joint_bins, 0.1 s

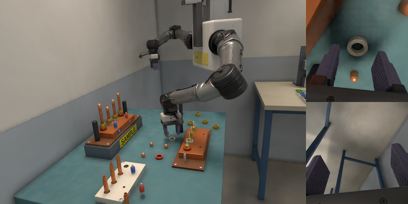R joints 5 102 -13 138 -87 76 -135, 309 -399 278, 0 0 -100, 0 -100 0, 94. L joints 57 61 -93 119 59 -71 -26, 369 289 44, -1 0 -100, 100 0 -1, 51. Torso joints 454. Base. Camera 605 1237 519, -15 -94 -30, -98 18 -8

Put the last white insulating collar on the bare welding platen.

128 128 128 128 128 128 128 255 128 128 128 128 128 128 128 137 128 128 128 128
